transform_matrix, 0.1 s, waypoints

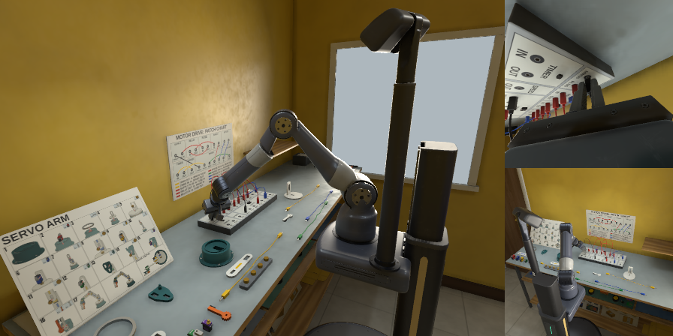R 644 120 59, 53 -32 -78, 51 86 0, 11. Base. Camera -106 1036 606, 49 -83 -27, -87 -50 -3
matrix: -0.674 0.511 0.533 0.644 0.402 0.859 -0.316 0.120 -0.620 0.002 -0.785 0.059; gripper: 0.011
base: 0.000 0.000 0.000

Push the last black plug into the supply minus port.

matrix: -0.684 0.511 0.521 0.643 0.407 0.860 -0.308 0.120 -0.605 0.001 -0.796 0.046; gripper: 0.000
